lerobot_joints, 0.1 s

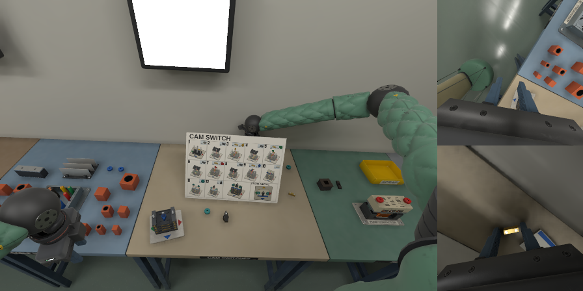R joints 72 71 -101 96 -100 62 -155, 684 -571 897, 0 0 -100, 5 -100 0, 42. L joints 98 53 -112 121 -95 74 -52, 648 220 1102, 0 0 -100, 87 -50 0, 33. Torso joints 874. Base. Camera 274 112 1681, 49 -54 -69, -70 -71 5
{"right_j1.pos": 71.6, "right_j2.pos": 70.9, "right_j3.pos": -101.2, "right_j4.pos": 95.5, "right_j5.pos": -99.8, "right_j6.pos": 61.8, "right_j7.pos": -155.3, "right_grip.pos": 38, "left_j1.pos": 97.6, "left_j2.pos": 52.8, "left_j3.pos": -112.1, "left_j4.pos": 121.1, "left_j5.pos": -94.8, "left_j6.pos": 73.7, "left_j7.pos": -51.8, "left_grip.pos": 30, "t1.pos": 874.1, "forward.pos": 0.0, "left.pos": 0.0, "turn_left.pos": 0.0}

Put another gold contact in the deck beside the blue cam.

{"right_j1.pos": 71.5, "right_j2.pos": 70.8, "right_j3.pos": -101.2, "right_j4.pos": 95.4, "right_j5.pos": -99.7, "right_j6.pos": 61.8, "right_j7.pos": -155.4, "right_grip.pos": 22, "left_j1.pos": 97.6, "left_j2.pos": 52.8, "left_j3.pos": -112.1, "left_j4.pos": 121.0, "left_j5.pos": -94.7, "left_j6.pos": 73.7, "left_j7.pos": -51.8, "left_grip.pos": 30, "t1.pos": 874.1, "forward.pos": 0.0, "left.pos": 0.0, "turn_left.pos": 0.0}
